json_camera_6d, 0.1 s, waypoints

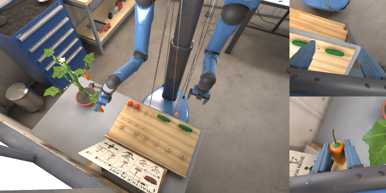R -295 65 977, -57 65 50, -13 -67 73, 31. L 336 20 1052, -1 49 87, 93 32 -17, 94. Base. Camera 1158, -2 -49 -87
{"right": {"position": [-0.295, 0.065, 0.977], "rotation": [-0.814, -0.348, -0.466, -0.131, -0.671, 0.730], "gripper": 0.031}, "left": {"position": [0.336, 0.020, 1.052], "rotation": [0.363, -0.808, 0.463, 0.932, 0.320, -0.173], "gripper": 0.094}, "base": [0.000, 0.000, 0.000]}

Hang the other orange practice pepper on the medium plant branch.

{"right": {"position": [-0.380, 0.037, 0.995], "rotation": [-0.649, -0.523, -0.553, 0.104, -0.781, 0.616], "gripper": 0.000}, "left": {"position": [0.342, 0.020, 1.055], "rotation": [0.358, -0.814, 0.458, 0.934, 0.310, -0.179], "gripper": 0.094}, "base": [0.001, 0.000, 0.001]}
